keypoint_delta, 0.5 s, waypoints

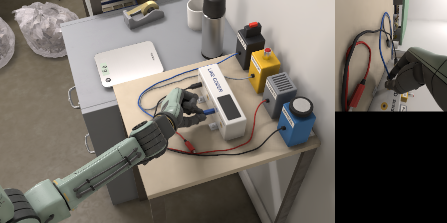R 46 983 724, 77 58 27, -30 -4 95, 0, tips 20 47 149, 22 67 151, 8 54 75, -13 52 67. Camera 1029, -3 80 60, 100 4 0

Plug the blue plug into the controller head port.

R492490498504500489498500508t500489500i499510499m500498513r500496512
